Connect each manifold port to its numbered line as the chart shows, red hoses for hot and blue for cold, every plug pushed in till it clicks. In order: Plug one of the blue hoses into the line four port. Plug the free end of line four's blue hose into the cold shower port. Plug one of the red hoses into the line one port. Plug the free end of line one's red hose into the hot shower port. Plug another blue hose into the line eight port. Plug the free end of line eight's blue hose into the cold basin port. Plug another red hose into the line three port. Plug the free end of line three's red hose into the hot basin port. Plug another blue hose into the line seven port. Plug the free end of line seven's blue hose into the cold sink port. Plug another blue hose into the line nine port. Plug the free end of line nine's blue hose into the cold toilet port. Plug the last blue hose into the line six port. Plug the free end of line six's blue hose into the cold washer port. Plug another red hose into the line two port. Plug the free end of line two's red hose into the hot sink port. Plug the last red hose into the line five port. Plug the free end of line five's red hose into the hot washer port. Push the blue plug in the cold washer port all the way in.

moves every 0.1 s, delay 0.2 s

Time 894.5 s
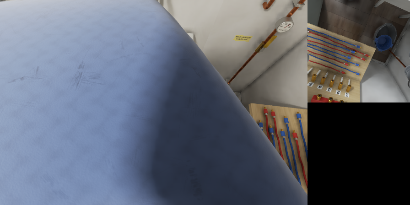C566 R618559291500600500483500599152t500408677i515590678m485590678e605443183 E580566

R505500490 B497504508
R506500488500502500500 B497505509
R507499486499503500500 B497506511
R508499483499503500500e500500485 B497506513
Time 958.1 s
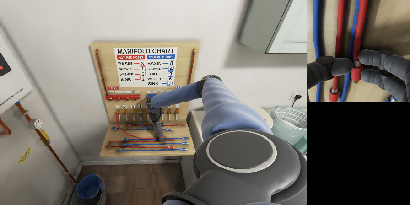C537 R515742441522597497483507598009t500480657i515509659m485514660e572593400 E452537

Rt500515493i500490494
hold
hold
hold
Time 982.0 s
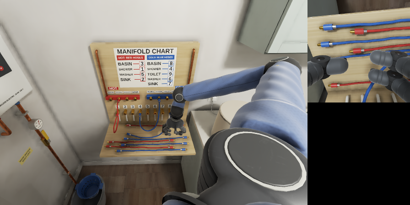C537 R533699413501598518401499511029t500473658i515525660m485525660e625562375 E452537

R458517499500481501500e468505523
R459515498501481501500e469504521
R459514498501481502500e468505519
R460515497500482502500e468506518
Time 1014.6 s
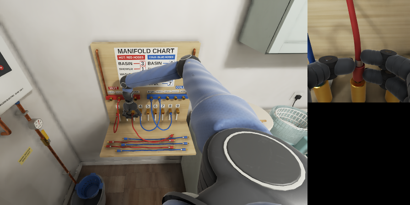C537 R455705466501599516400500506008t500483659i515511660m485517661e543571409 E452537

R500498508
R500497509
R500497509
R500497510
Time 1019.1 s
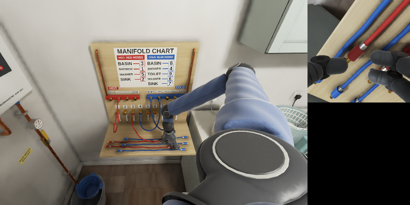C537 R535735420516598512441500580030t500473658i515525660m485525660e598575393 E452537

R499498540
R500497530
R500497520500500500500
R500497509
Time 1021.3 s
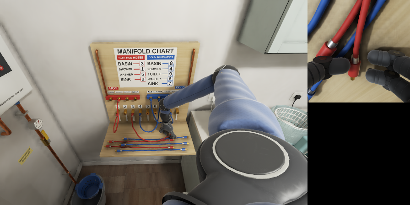C537 R532741448518598512439502579023t500476658i515522660m485521660e585580399 E452537

Rt500499500i500495500m500495499
Ri500497502m500495500
Ri500496501m500495500
Rm500499500
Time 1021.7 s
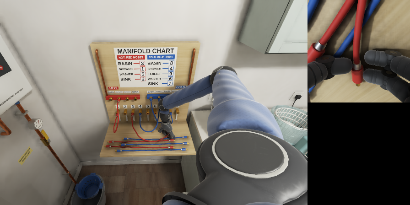C537 R531743448517598512439501579015t500479659i515517659m485517660e584580399 E452537

Ri500496501m500501500
Ri500496501
hold
Ri500497502
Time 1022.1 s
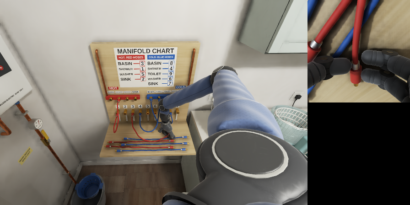C537 R531743449516598512439500579013t500478658i515512659m485515660e584580399 E452537

Ri500496502
Ri500496501
Ri500496501
Ri500496501
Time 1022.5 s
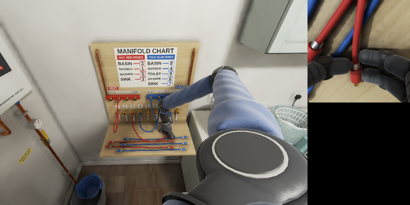C537 R531743449516598512439500579012t500478658i515508659m485515661e584580399 E452537

Rt500506499i500498499m500496498
Rt500512496i500495497m500492496
Rt500516493i500491495m500488494
Rt500516492i500489494m500488494
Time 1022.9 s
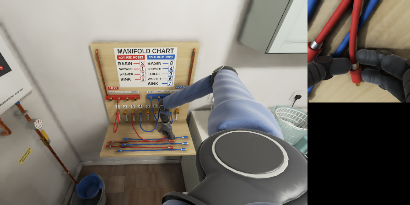C537 R531743449516598512439500579010t500478658i515505659m485515660e584580399 E452537

hold
Rm500488494
Rt500515492
hold
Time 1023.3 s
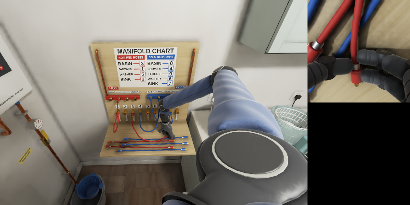C537 R531743448516598512439500579006t500481658i515505659m485514660e584580399 E452537

hold
R500497499
R500492499
R500485499
R500480496t500514493i500489495
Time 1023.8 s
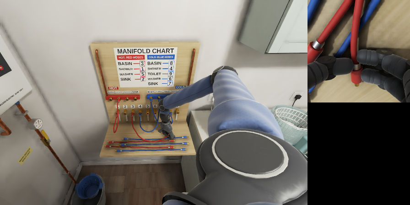C537 R531742448516598512439500579006t500481658i515506659m485514660e585580398 E452537

R501485482t500515492i500488494m500487493
R501493467m500486493
R502498456
R501499449t500516491i500488493e509498496
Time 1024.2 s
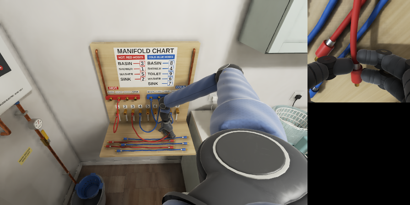C537 R531737443516598513439500579006t500482659i515505660m485514660e589577397 E452537

R501499447
R498496448
R488488456499497500500
R476478467499494500500t500514492i500489494m500487494
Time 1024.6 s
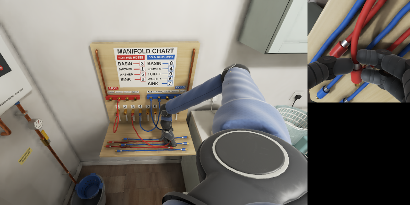C537 R531736421516598513439499579006t500482659i515505660m485514661e595576394 E452537

R467471478500492500500t500516491i500488493m500486493
R462467486500491499500e483495509
R460465491500491499500e479495510
R460464494500491499500i500487493e479494510
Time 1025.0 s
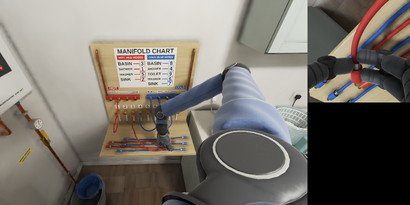C537 R520726409514598515432499573006t500482659i515505660m485514661e595575395 E452537

R461465495500492499500e477495510
R460464497500492499500e477495510
R460464499500491499500e476493510
R461464501500491500500e475490509
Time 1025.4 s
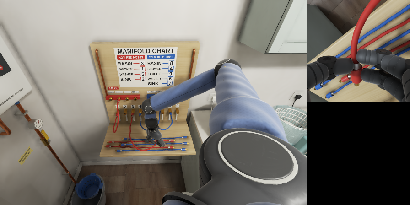C537 R502711407513598517423499563006t500482659i515505660m485514661e586572399 E452537

R461464503500491500500
R461464504500491499500t500515491i500489493m500487493
R461465506500492499500t500514493i500490494m500488494
R461465508500492500500t500514492i500489493
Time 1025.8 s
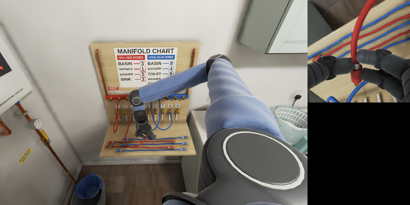C537 R485696409510598519414499552006t500482659i515505660m485514661e576568403 E452537

R461466509500492500500i500490494
R461466511500492500500t500510495i500492496m500491496e471487506
R461468512500492499500t500509495i500493496m500492496e469486506
R460469514500491500500e472487505
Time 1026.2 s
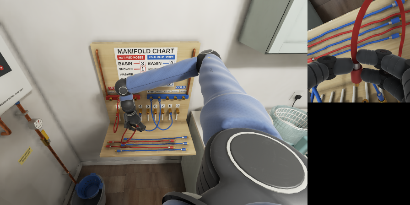C537 R468681413508598520408499540006t500481659i515505661m485514661e564564407 E452537

R460471514500491500500t500509495i500493496e471488504
R461473515500492500500e469477503
R459475516500492500500e464465502
R458476517500492500500t500510495m500491496e460459499
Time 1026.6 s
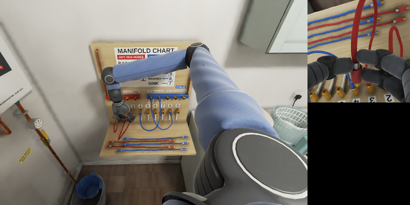C537 R450668420506598520404500528006t500481660i515506661m485514661e551558409 E452537

R456479519500492500500e457458496
R456482521500491500500t500511494i500491495m500490495e459471495
R456486523500491501500t500513493i500490494m500489494e462488496
R459494525500492501500t500514492i500489493m500488493e465501497
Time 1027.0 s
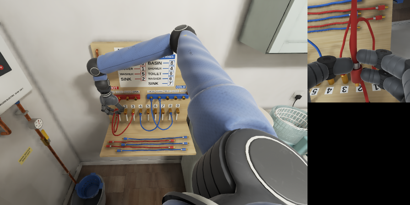C537 R431659430504598520401501515006t500481660i515506661m485514661e532539409 E452537

R472505532500495501500t500516491i500488493m500487493e470508498
R486514539t500517490i500487492m500486492e478514499
R495517539501499501500
R500515533m500485492
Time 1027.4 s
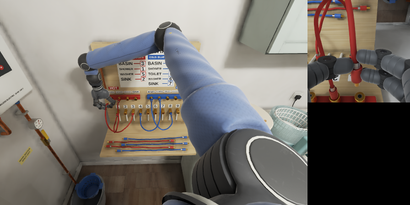C537 R416659444502598519400501506006t500481660i515505661m485514661e516536407 E452537

R501512523
R501507515
R500503507t500516491m500486493
Rt500512493i500491494m500489494
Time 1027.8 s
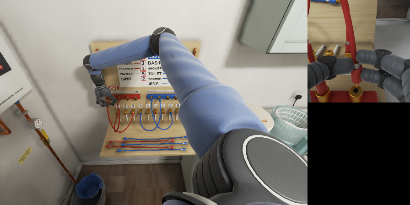C537 R415665457501598519400500505005t500482660i515505661m485514661e511541407 E452537

Rt500509495i500493496m500492496
hold
hold
hold
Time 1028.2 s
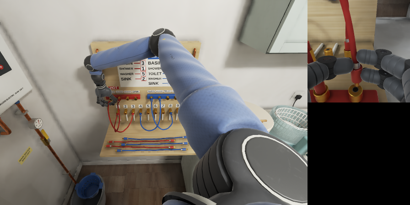C537 R415666459501598519400500505006t500481660i515506661m485514661e511542407 E452537

R501498498
R501498497
hold
hold
hold
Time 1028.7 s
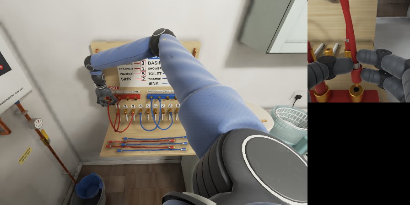C537 R415666458501598520400500505006t500481660i515506661m485514661e511542407 E452537

R501499502499500500500
R501499506498500500500
R500498507
R500498506
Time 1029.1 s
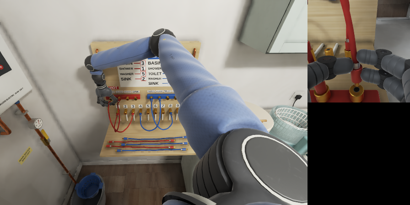C537 R416667460501598518400500505006t500481660i515506661m485514661e511543407 E452537

R500498505
R500498503
hold
R501497499
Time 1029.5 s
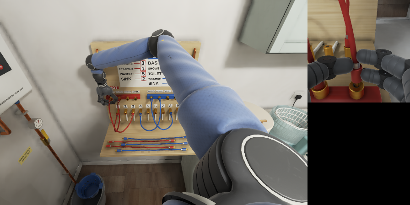C537 R415667463501598518400500505006t500481660i515506661m485514661e510543407 E452537

Rt500510494i500492495m500491495
Rt500510495m500492496
hold
R500498499
R500498502
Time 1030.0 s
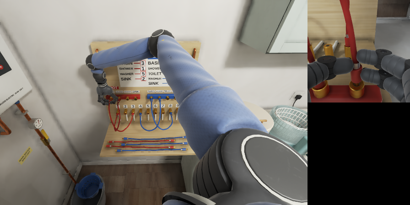C537 R416666463501598518400500505006t500481660i515506661m485514661e510543407 E452537

R500498504
R500498504t500511494m500491495
R500498505t500512493i500490494m500489494
R500498505t500514492i500489493m500488494
